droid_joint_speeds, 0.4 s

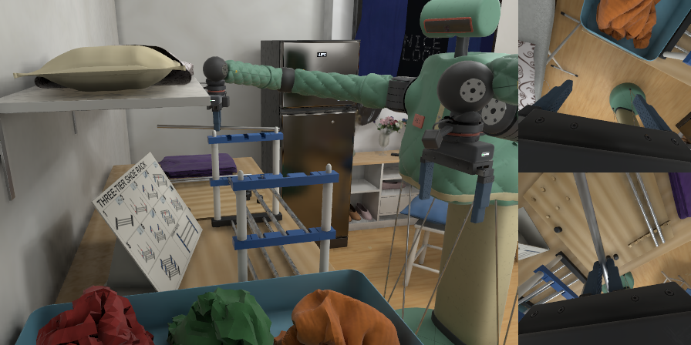R joints 95 57 -84 101 -86 99 -112, 783 -354 287, 0 0 -100, -40 -91 0, 11. L joints 14 110 -12 123 108 -81 34, 529 562 305, 0 0 -100, 13 -99 0, 110. Torso joints 622. Base. Camera 1060 1151 590, -27 -92 -30, -96 28 -1

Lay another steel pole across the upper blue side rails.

[0.13, -0.27, 0.07, 0.01, 0.13, 0.15, 0.96, 1.00, 0.00, 0.00, 0.00, 0.00, 0.00, 0.00, 0.00, 0.00, 0.003, 0.000, 0.000, 0.000]
